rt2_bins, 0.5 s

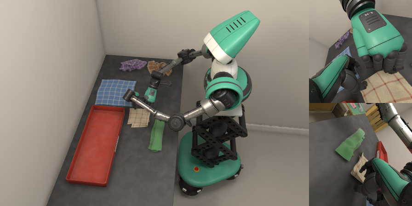R 472 67 890, 31 1 -95, -1 100 1, 25, tips 15 19 124, 15 75 126, 7 43 75, -10 40 65, -21 39 59. L 556 64 890, 0 0 -100, 0 100 0, 25, tips 15 -19 124, 15 -75 125, 7 -44 74, -10 -40 66, -22 -39 59. Base. Camera 272 1253 2229, 9 -67 -74, -99 -13 0

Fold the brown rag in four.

0 128 90 152 132 136 112 180 128 126 128 128 130 128 128 128 128 128 128 128 128 128 128 126 121 153 128 128 144 178 128 130 128 128 127 128 128 128 128 128 128 128 128 128 128 128 128 128
